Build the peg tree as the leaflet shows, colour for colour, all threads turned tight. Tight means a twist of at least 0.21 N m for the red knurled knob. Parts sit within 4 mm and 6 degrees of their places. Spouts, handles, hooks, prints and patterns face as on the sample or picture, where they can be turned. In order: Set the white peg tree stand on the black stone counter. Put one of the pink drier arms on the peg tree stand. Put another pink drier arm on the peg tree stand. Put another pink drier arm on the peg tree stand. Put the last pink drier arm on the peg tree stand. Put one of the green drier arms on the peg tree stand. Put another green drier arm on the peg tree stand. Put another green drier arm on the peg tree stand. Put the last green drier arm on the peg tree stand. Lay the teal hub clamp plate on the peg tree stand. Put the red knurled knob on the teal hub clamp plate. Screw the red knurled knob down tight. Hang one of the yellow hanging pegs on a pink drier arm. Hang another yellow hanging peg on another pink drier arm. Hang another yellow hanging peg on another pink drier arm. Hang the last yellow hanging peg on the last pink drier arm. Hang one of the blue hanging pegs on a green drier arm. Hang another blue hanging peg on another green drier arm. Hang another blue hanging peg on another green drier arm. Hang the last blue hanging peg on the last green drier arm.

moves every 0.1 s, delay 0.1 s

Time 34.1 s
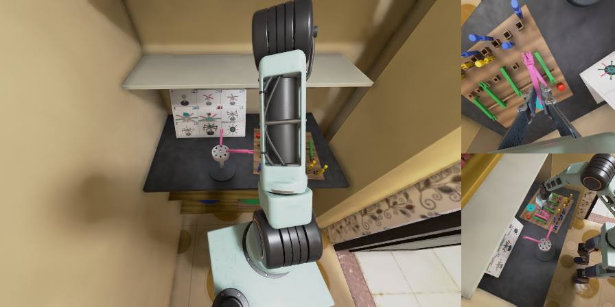C553 R547653397507598518411498545011e516525326

R448475480498523501500
R447476479498524500500
R446477479498524500500
R447479480499523500500
R447479480500523500500
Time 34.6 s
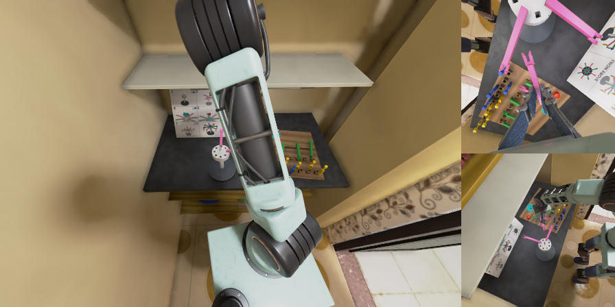C553 R518640385512599511438499579011e494519309

R446479479500523499500
R446480480500523499500
R445482480500524499500
R445484479500523499500
R446487479500521499500
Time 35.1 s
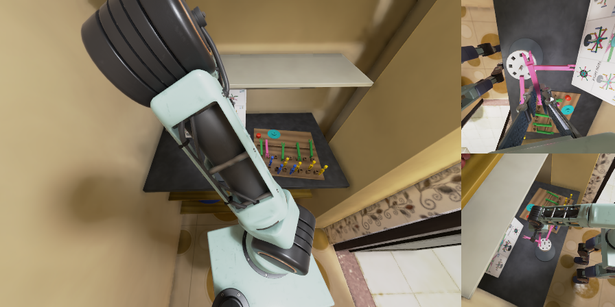C553 R492631375517598505473500596011e481519296

R451493480500519499500
R458503483500514499500
R465513487501508499500e479514491
R479518492500504500500e484513496
R492517497500501501500
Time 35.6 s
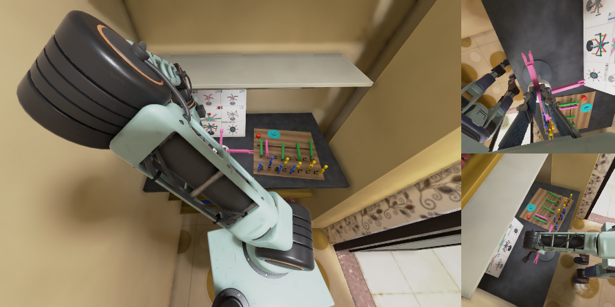C553 R469632365521598501498500600011e469525287

R499511500
hold
hold
hold
R500506499
R500512498
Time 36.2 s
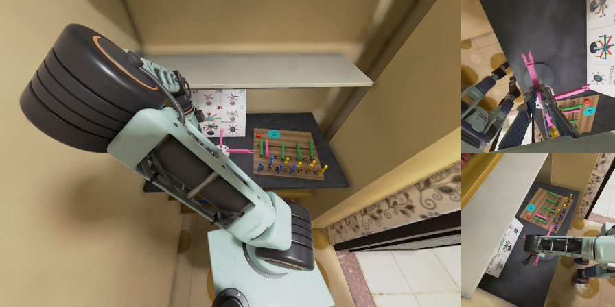C553 R468636365520598501499500600011e467527287

R501513498
R501511499
R500510500500499500500
R500509500
R499509500500500500500
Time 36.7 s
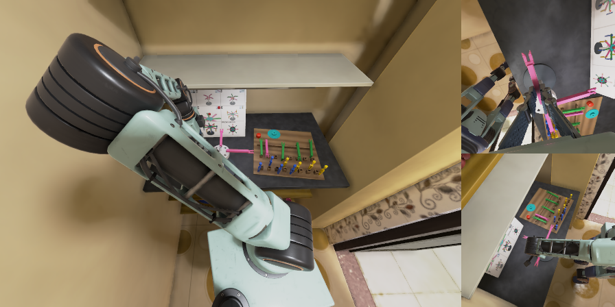C553 R468641364520598501498500600011e465529288

R499508500
R499505500
hold
hold
R499500500500500500512
